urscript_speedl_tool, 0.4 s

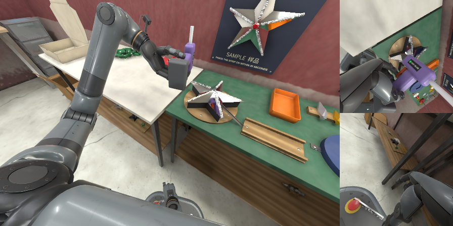R -15 846 89, -1 100 -1, -16 1 99, 71, tips 16 -13 121, 29 105 123, 6 44 75, -13 40 67. L 38 181 393, 92 -3 -39, -6 -100 -6, 38, tips 17 -22 124, 27 -86 125, 6 -67 126, -14 -67 121. Base. Camera 1233, 0 75 66, 100 0 0

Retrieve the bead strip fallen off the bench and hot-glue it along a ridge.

speedl(in_tool([0.000, 0.002, 0.078, 0.00, 0.00, 0.00]), a=5) # right
rq_move(68) # right
set_thumb([0.000, 0.000, 0.000]) # right
set_index([0.000, 0.000, 0.000]) # right
set_middle([0.000, 0.000, 0.000]) # right
set_ring([0.000, 0.000, 0.000]) # right
speedl(in_tool([0.000, -0.003, -0.001, 0.00, 0.00, 0.00]), a=5) # left
rq_move(195) # left
set_thumb([0.000, 0.000, 0.000]) # left
set_index([0.000, 0.000, 0.000]) # left
set_middle([0.000, 0.000, 0.000]) # left
set_ring([0.000, 0.000, 0.000]) # left
set_base([0.000, 0.000, 0.000])
